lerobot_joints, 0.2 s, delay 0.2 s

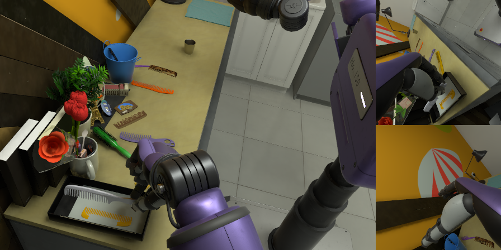R joints 150 20 -122 140 -128 108 33, 697 -198 448, 97 23 -12, 25 -96 11, 168, tips 26 -18 216, 37 182 218, 7 183 219, -22 184 213, -49 181 180. L joints 54 67 -35 125 90 -74 -51, 651 390 91, 45 11 -89, 0 99 13, 0, tips 26 -68 217, 41 -94 219, 11 -94 219, -18 -76 97, -39 -73 89. Torso joints 399. Camera 531 835 836, 6 -71 -70, -97 -21 14
{"right_j1.pos": 149.9, "right_j2.pos": 20.3, "right_j3.pos": -122.4, "right_j4.pos": 139.6, "right_j5.pos": -127.8, "right_j6.pos": 107.7, "right_j7.pos": 33.0, "right_grip.pos": 100, "right_thumb_x.pos": 26.2, "right_thumb_y.pos": -18.5, "right_thumb_z.pos": 216.2, "right_index_x.pos": 36.9, "right_index_y.pos": 182.3, "right_index_z.pos": 218.3, "right_middle_x.pos": 6.9, "right_middle_y.pos": 183.1, "right_middle_z.pos": 219.3, "right_ring_x.pos": -21.9, "right_ring_y.pos": 183.8, "right_ring_z.pos": 212.8, "right_little_x.pos": -49.1, "right_little_y.pos": 180.7, "right_little_z.pos": 180.0, "left_j1.pos": 54.0, "left_j2.pos": 67.3, "left_j3.pos": -34.8, "left_j4.pos": 124.9, "left_j5.pos": 90.1, "left_j6.pos": -73.6, "left_j7.pos": -50.5, "left_grip.pos": 0, "left_thumb_x.pos": 26.3, "left_thumb_y.pos": -67.9, "left_thumb_z.pos": 216.9, "left_index_x.pos": 41.0, "left_index_y.pos": -93.9, "left_index_z.pos": 219.0, "left_middle_x.pos": 11.0, "left_middle_y.pos": -94.3, "left_middle_z.pos": 218.9, "left_ring_x.pos": -18.0, "left_ring_y.pos": -75.9, "left_ring_z.pos": 97.3, "left_little_x.pos": -38.9, "left_little_y.pos": -73.5, "left_little_z.pos": 88.6, "t1.pos": 399.0}

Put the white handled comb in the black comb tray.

{"right_j1.pos": 149.9, "right_j2.pos": 20.3, "right_j3.pos": -122.4, "right_j4.pos": 139.6, "right_j5.pos": -127.8, "right_j6.pos": 107.7, "right_j7.pos": 33.0, "right_grip.pos": 100, "right_thumb_x.pos": 26.1, "right_thumb_y.pos": -18.5, "right_thumb_z.pos": 216.2, "right_index_x.pos": 36.9, "right_index_y.pos": 182.3, "right_index_z.pos": 218.3, "right_middle_x.pos": 6.9, "right_middle_y.pos": 183.1, "right_middle_z.pos": 219.3, "right_ring_x.pos": -21.9, "right_ring_y.pos": 183.8, "right_ring_z.pos": 212.8, "right_little_x.pos": -49.1, "right_little_y.pos": 180.7, "right_little_z.pos": 180.0, "left_j1.pos": 52.9, "left_j2.pos": 66.7, "left_j3.pos": -35.5, "left_j4.pos": 124.2, "left_j5.pos": 88.7, "left_j6.pos": -72.6, "left_j7.pos": -51.9, "left_grip.pos": 0, "left_thumb_x.pos": 27.3, "left_thumb_y.pos": -89.3, "left_thumb_z.pos": 209.7, "left_index_x.pos": 39.3, "left_index_y.pos": -84.1, "left_index_z.pos": 215.6, "left_middle_x.pos": 10.2, "left_middle_y.pos": -85.0, "left_middle_z.pos": 214.7, "left_ring_x.pos": -18.4, "left_ring_y.pos": -76.4, "left_ring_z.pos": 96.8, "left_little_x.pos": -38.7, "left_little_y.pos": -73.9, "left_little_z.pos": 88.2, "t1.pos": 399.0}
